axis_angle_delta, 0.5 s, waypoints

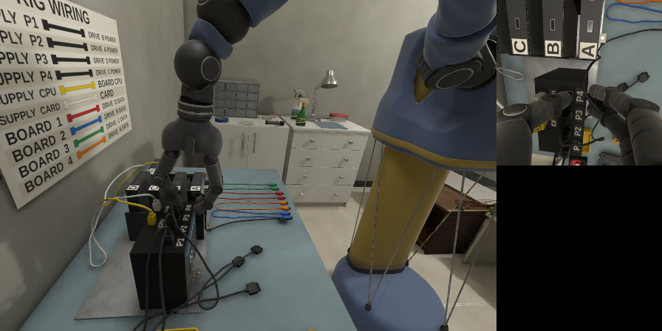R 382 -983 963, 1 -10 -100, -3 99 -10, 24, tips 0 -24 176, 15 24 178, -15 23 178. Base. Camera 787 -902 1231, -91 9 -41, 7 100 7

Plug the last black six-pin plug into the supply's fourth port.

position: 0.0 -1.0 0.1; rotation: 1.00 -0.01 -0.01 2.5; gripper: 2.5; thumb: 0.0 -0.2 0.1; index: 0.0 -0.7 -0.1; middle: 0.0 0.5 0.1
base: 0.0 0.0 0.0
